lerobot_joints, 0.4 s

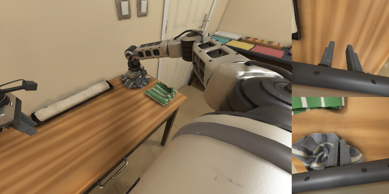R joints 88 49 -106 70 -90 75 -168, 522 -378 833, -1 -10 -99, -18 98 -10, 3. L joints 104 27 -109 86 -77 78 -38, 491 117 932, -1 0 -100, -100 7 1, 26. Torso joints 383. Base. Head -43 46. Camera 99 -55 1257, 51 -48 -72, -68 -73 0
{"right_j1.pos": 88.2, "right_j2.pos": 49.2, "right_j3.pos": -106.4, "right_j4.pos": 70.3, "right_j5.pos": -90.5, "right_j6.pos": 75.4, "right_j7.pos": -168.2, "right_grip.pos": 2, "left_j1.pos": 103.5, "left_j2.pos": 26.9, "left_j3.pos": -109.0, "left_j4.pos": 86.2, "left_j5.pos": -76.5, "left_j6.pos": 78.5, "left_j7.pos": -38.1, "left_grip.pos": 24, "t1.pos": 382.9, "forward.pos": 0.0, "left.pos": 0.0, "turn_left.pos": 0.0, "pan.pos": -43.0, "tilt.pos": 45.7}

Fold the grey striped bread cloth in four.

{"right_j1.pos": 92.0, "right_j2.pos": 49.8, "right_j3.pos": -105.2, "right_j4.pos": 71.5, "right_j5.pos": -89.8, "right_j6.pos": 80.1, "right_j7.pos": -165.0, "right_grip.pos": 2, "left_j1.pos": 103.5, "left_j2.pos": 26.9, "left_j3.pos": -109.0, "left_j4.pos": 86.2, "left_j5.pos": -76.5, "left_j6.pos": 78.5, "left_j7.pos": -38.1, "left_grip.pos": 24, "t1.pos": 382.9, "forward.pos": 0.0, "left.pos": 0.0, "turn_left.pos": 0.0, "pan.pos": -42.9, "tilt.pos": 45.7}
